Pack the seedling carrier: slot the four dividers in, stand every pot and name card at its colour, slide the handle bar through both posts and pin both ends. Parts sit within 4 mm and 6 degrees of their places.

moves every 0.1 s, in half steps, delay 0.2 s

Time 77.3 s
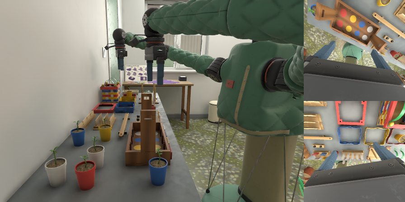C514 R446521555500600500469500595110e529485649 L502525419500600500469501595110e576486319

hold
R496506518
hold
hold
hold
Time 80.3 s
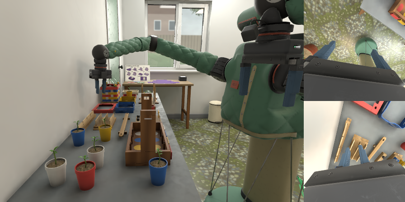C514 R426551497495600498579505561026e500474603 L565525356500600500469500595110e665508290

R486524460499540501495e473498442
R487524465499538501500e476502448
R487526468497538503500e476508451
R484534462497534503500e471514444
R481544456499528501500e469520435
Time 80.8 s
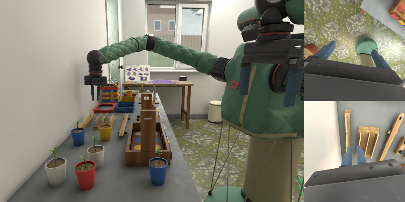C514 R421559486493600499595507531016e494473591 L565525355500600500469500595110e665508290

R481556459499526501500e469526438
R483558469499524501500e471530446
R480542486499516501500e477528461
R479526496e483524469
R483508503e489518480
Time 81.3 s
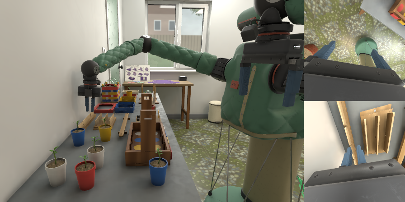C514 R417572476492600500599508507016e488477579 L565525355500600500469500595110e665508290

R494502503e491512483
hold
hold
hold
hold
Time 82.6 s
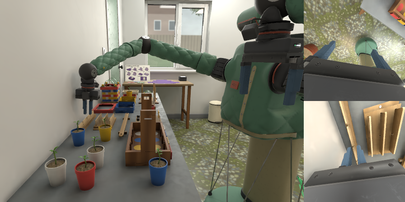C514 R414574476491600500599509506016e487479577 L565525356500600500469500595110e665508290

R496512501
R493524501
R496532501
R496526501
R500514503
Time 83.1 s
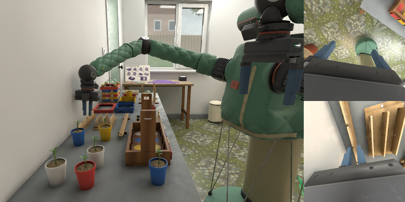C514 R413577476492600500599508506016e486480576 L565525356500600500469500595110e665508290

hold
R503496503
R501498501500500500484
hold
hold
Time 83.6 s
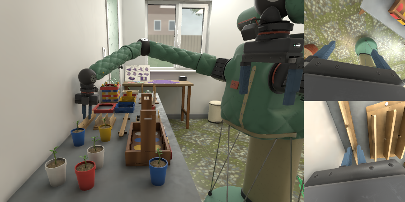C514 R413580476491600500599509506016e485482576 L565525356500600500469500595110e665508290

hold
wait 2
R503484503
R504470501
R506452503500502500500
R507444499500504500500e501482487
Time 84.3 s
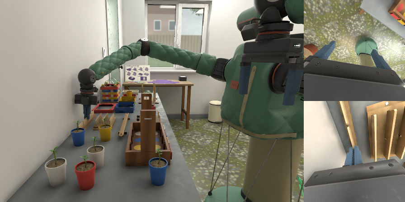C514 R413580476492600500600508506003e485482575 L565525356500600500469500595110e665508290

R511426491500508497500e504472482
R518406479500512494500e506462475
R531400460500516494500
R541406445499516496500
R549412433499516496500
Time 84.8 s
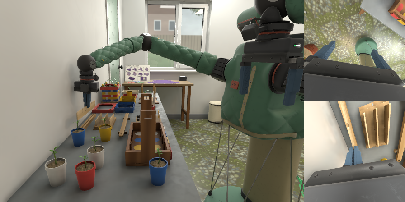C514 R416561473494600500600506499003e488474575 L565525356500600500469500595110e665508290

R555420430500514494500
R562426429500514494500e504460439
R568432429499514496500
R575436433500514497500
R583446436500512497500
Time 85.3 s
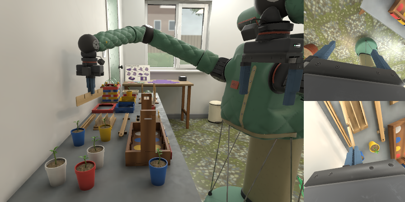C514 R429541455498600501599502485003e490463566 L565525356500600500469500595110e665508290

R590454440500508497500e508470455
R596462443e510470456
R599468446e513470459
R604474449e511474460
R607478451e511474460
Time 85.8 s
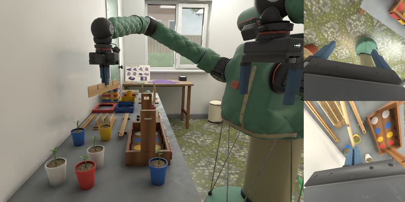C514 R452529438500600501598501478003e494452557 L565525356500600500469500595110e665508290

R607482454e510476459
R609486456e511476455
R609490456e511478452
R599514460e504490450
R583546467e494506449
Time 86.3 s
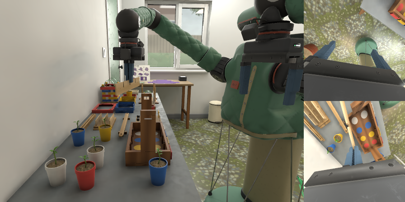C514 R479525425500600501598501478003e499443549 L565525356500600500469500595110e664508290

R554582480e481526453
R524604493e473540459
R504614501e467550465
R501614501e467552465
R503600503e472550466
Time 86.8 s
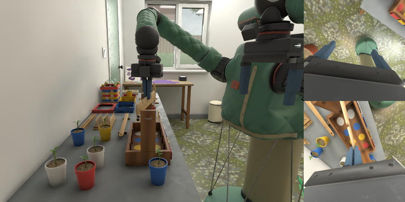C514 R494543419500600501598500478003e498444539 L565525356500600500469500595110e664508290

R503582503e476544470
R501558504e481534476
R500540503
R500522503
hold
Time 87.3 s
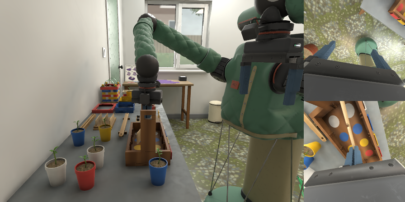C514 R494565419500600501598500478003e492453533 L565525356500600500469500595110e664508290

R501496501
hold
hold
hold
hold
hold
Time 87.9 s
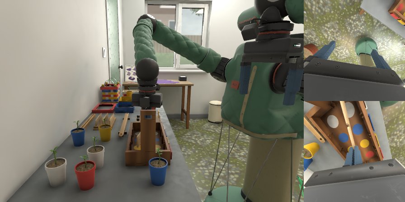C514 R494567419500600501598500478003e492455532 L565525356500600500469500595110e664508290

hold
R503498503500492500500
R501498504500484500500
R500498503500480500500
R500496503500482500500
R501496501500482500500
R501496504499480501500
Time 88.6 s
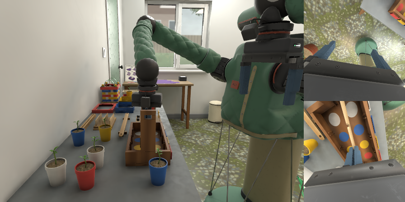C514 R494567419500600501599500487003e491456532 L565525356500600500469500595110e664508290

R500498503499480501500
R500498503500482500500
R501496501500488500500
R501496501500496500500
hold
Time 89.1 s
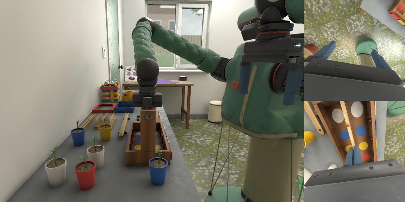C514 R494567419500600501600500505003e490458533 L565525356500600500469500595110e664508290

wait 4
R501498504
R501500504
R503504503
R501510501
R501510501
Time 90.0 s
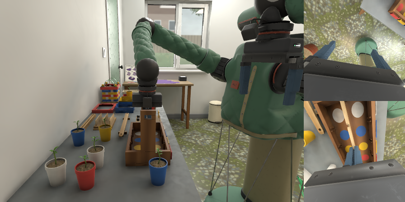C514 R494568419499600501600500505003e490458534 L565525356500600500469500595110e664508290

R500506503e497508486
R503502503
R503500503
hold
hold
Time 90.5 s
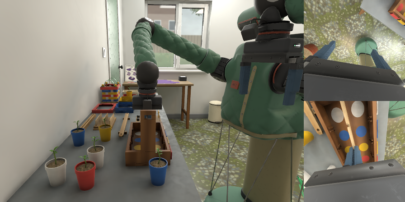C514 R494570419499600501600500505003e489459533 L565525356500600500469500595110e664508290

R500498503
hold
R501500501
R501510501
R501520501
R500526503
R500526503
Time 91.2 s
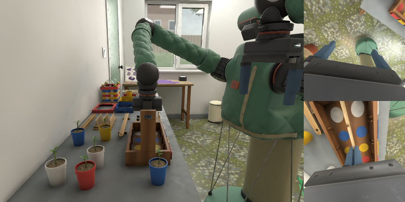C514 R494572419500600501600500505003e489460532 L565525356500600500469500595110e664508290

R501524501
R503518503
R503510503
R501502501500500500512
R501500501
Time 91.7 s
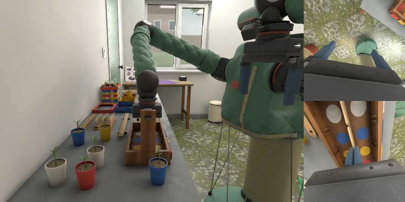C514 R494578419500600501600500505003e487463530 L565525356500600500469500595110e664508290

hold
hold
hold
hold
R501472501
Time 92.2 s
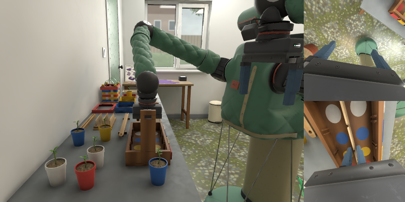C514 R494579419500600501600500505015e487464530 L565525356500600500469500595110e664508290

R500448503e507482504
R496420507e514468517
R492408517e514468528
R471416538e509480554
R451436561e503492568
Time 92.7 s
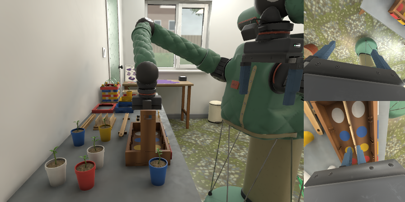C514 R493568420499600501600501505015e489459533 L565525356500600500469500595110e664508290

R435472580e498510576
R431494584e495520574
R428506584500500500500e495526571
R427508585e496528569
R428508587e498528568
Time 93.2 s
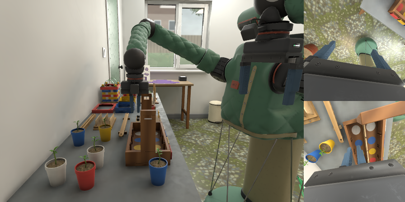C514 R479558436500600501600500505015e491456552 L565525356500600500469500595110e664508290

R430508588e499530566
R430508588e500530562
R428510587500500500500e502530558
R427512585e502530555
R434520581e500532545
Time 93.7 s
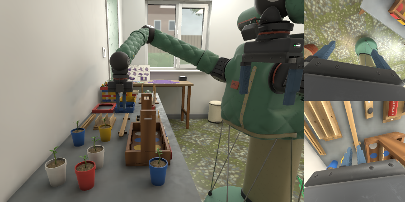C514 R460561458500600501600500506015e492462571 L565525356500600500469500595110e665508290

R444538568e493544535
R456554553e482574533
R476554533
R492542514499500501500
R501520501
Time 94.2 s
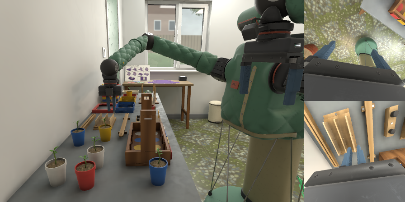C514 R445570475500600501600500505015e492472585 L565525356500600500469500595110e665508290

hold
R501498501500500500500
hold
hold
hold
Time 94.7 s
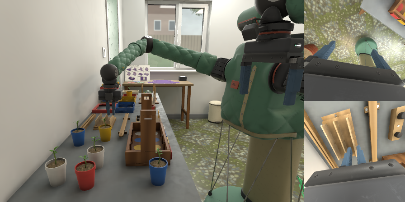C514 R445575476500600500600500506015e491477587 L565525356500600500469500595110e665508290

hold
hold
R503508503
R503520503
R500528503
R500524503
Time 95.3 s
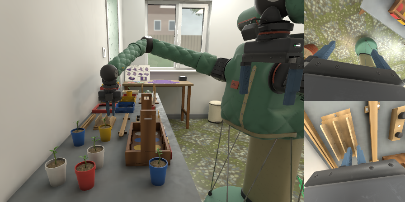C514 R445576476500600500600500506015e490478586 L565525356500600500469500595110e665508290

R501522501
R503518503
R503512503
hold
hold
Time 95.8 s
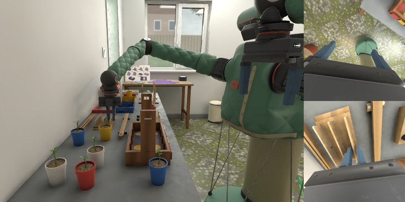C514 R445583476500600500600500506015e489481586 L565525356500600500469500595110e665508290

R501496501500500500485
hold
hold
R500498503
hold
hold
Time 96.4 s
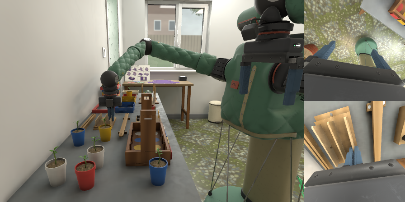C514 R445583476500600500600500506003e489481585 L565525356500600500469500595110e665508290

hold
R501476501500498500500
R501454501500494500500
R504428499500484500500e507476499
R510420493500470500500e507472496
R517422480500462500500e503476486
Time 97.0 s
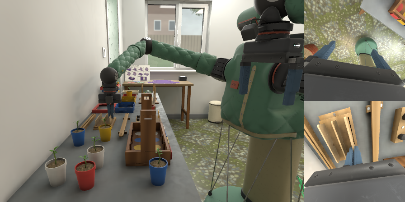C514 R445577476500600500600500509003e490480586 L565525356500600500469500595110e665508290

R527436467500460500500e497482475
R538456453500462500500e491488463
R548468440500462500500e486492452
R555484430500460500500e481496442
R559490423500460500500e478500434
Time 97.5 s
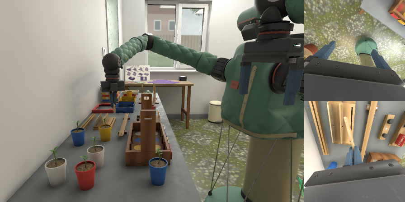C514 R451561467500600500591500541003e491473584 L565525356500600500469500595110e665508290

R563496419499460499500e478500428
R565494420499460499500e480500424
R563494422500462500500e481502422
R563494422500462500500e483504421
R563494419500460500500e484506417
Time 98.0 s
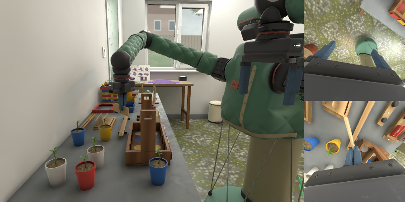C514 R466560447500600500572500570003e488470569 L565525356500600500469500595110e665508290

R562494420499460499500e485508418
R562494420499462499500e488508415
R562494420499462501500e490508414
R562494420499460501500e492510411
R563494422500460500500e494514410
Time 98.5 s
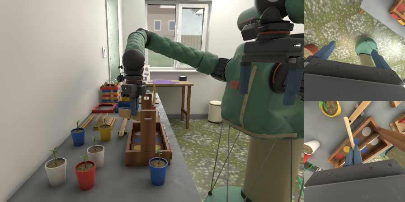C514 R481559428500600500546500589003e485470550 L565525356500600500469500595110e664508290

R558500430499462499500e495518417
R549510439499462499500e495522425
R538526450499462499500
R531542463500466500500
R520546480499476501500
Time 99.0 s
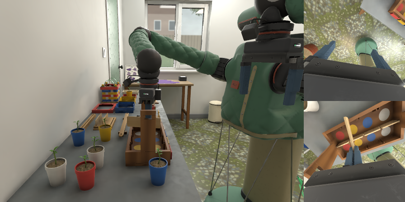C514 R497560407500600500509500600003e484471530 L565525356500600500469500595110e664508290

R508538494499488501500
R503522503
hold
hold
hold
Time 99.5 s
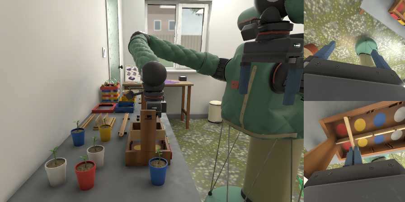C514 R500570403500600500494500600003e482478523 L565525356500600500469500595110e664508290

hold
hold
R499498501
R499500501
R499506501
R501510501
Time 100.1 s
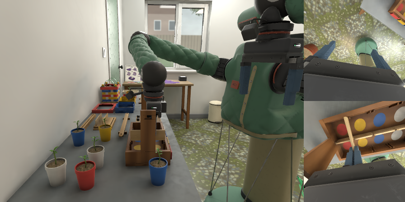C514 R500570403500600500494500600003e482478523 L565525356500600500469500595110e664508290

R501508501
R503504503
R501502504
R500502503
hold
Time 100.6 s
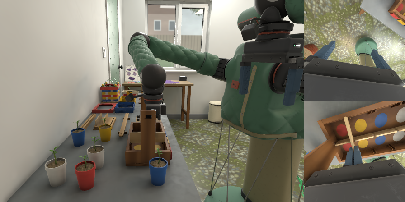C514 R499572402500600500495500600003e482479522 L565525356500600500469500595110e664508290

hold
R503498503
hold
hold
hold
